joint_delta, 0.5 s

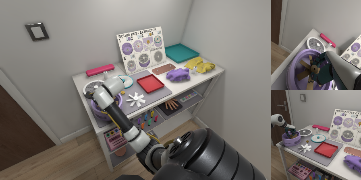R joints 18 12 113 0 -92 19, 497 -315 879, 0 0 -100, 95 -31 0, 23, tips 15 28 124, 24 67 125, 6 66 125, -10 41 57, -21 40 52. Torso joints 321. Base. Head -47 42. Camera 75 -65 1425, 47 -54 -69, -73 -68 4

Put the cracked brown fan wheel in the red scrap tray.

R525497511487459511485t502518495i498489497m500492497r499501499l500502499 B500500500 E501500
